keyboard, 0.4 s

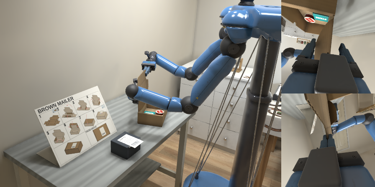R 45 519 1643, -28 34 -90, 95 -4 -31, 6. L 12 636 1466, 20 57 80, -97 0 24, 80. Base. Camera 1590, 1 38 93, 100 -3 0

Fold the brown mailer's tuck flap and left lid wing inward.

R> x6 L> d1 x51
